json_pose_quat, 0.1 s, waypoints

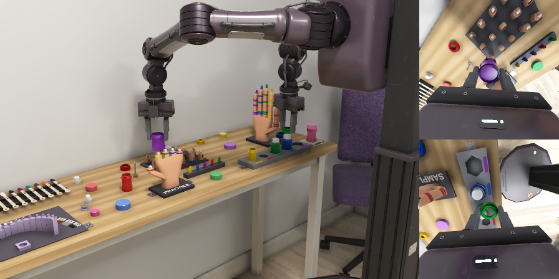R 340 -18 870, 0 0 -100, -100 7 0, 40. L 526 422 892, 0 0 -100, -75 -66 0, 46. Base. Camera -686 1259 1364, 71 -63 -31, -66 -75 -1
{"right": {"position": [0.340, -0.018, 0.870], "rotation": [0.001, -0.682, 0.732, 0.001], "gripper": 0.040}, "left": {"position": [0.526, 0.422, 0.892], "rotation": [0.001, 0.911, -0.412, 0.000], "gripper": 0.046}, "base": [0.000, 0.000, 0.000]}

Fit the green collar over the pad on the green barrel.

{"right": {"position": [0.350, -0.007, 0.867], "rotation": [0.000, -0.809, 0.588, 0.002], "gripper": 0.035}, "left": {"position": [0.525, 0.422, 0.892], "rotation": [-0.001, 0.911, -0.413, -0.004], "gripper": 0.042}, "base": [0.001, 0.001, 0.000]}
